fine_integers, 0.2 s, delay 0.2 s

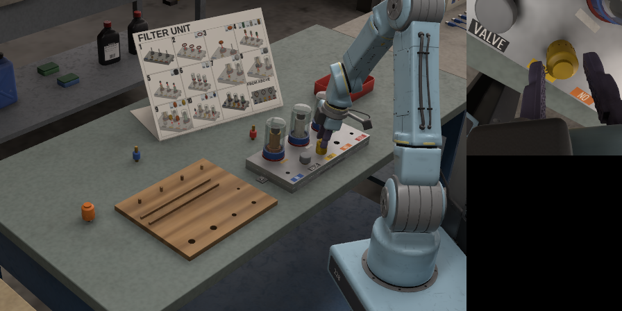R 75 -416 921, 18 -5 -98, -19 -98 1, 34. Base. Camera 802 1040 1918, -26 -80 -55, -96 29 4
7482,-41617,92125,30855,-2992,2840,3443,0,0,0

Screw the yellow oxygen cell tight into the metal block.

7372,-41925,92161,30867,-2871,2858,2050,-14,-7,1
